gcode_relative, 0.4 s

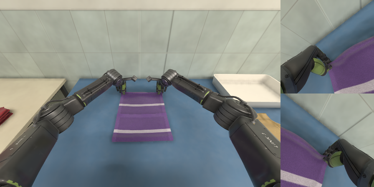R 689 -127 816, 2 3 -100, 100 0 2, 0, tips 15 38 124, 22 52 126, 3 50 125, -12 47 122, -28 48 110. L 692 110 818, 3 -4 -100, -100 -1 -3, 0, tips 15 -32 124, 21 -47 125, 5 -48 126, -13 -47 121, -28 -49 109. Base. Head 0 42. Camera 108 0 1327, 74 0 -67, 0 -100 0

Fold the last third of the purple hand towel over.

T1 G91 G1 X-11.7 Y0.0 Z25.8 A0.0 B-2.2 C0.0 S0.0
T2 G91 G1 X-13.2 Y-0.2 Z27.1 A0.0 B-2.1 C0.1 S0.0
